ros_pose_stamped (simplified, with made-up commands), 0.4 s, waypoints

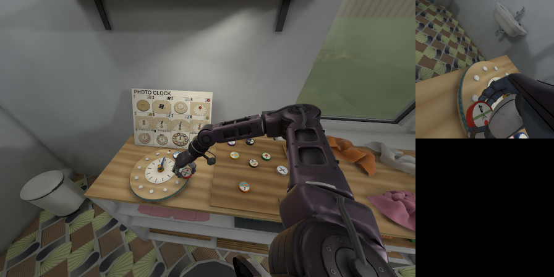R 447 -127 70, 0 -1 -100, 29 96 -1, 38, tips 13 12 105, 21 62 105, 5 64 105, -9 36 47, -18 35 43. Base. Camera 124 -44 555, 64 -37 -67, -50 -87 0
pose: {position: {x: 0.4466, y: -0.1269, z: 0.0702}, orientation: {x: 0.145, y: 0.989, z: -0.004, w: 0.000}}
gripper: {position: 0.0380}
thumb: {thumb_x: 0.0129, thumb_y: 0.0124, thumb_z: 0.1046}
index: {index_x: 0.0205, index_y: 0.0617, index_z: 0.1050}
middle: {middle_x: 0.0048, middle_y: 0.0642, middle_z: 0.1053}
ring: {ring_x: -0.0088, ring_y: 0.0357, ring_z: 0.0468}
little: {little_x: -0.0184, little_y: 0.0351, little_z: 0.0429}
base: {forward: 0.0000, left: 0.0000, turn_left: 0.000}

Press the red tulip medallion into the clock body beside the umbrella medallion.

pose: {position: {x: 0.4474, y: -0.0812, z: 0.0675}, orientation: {x: 0.009, y: 1.000, z: -0.001, w: -0.001}}
gripper: {position: 0.0232}
thumb: {thumb_x: 0.0138, thumb_y: 0.0343, thumb_z: 0.1004}
index: {index_x: 0.0193, index_y: 0.0536, index_z: 0.1033}
middle: {middle_x: 0.0048, middle_y: 0.0518, middle_z: 0.1015}
ring: {ring_x: -0.0089, ring_y: 0.0358, ring_z: 0.0465}
little: {little_x: -0.0181, little_y: 0.0351, little_z: 0.0430}
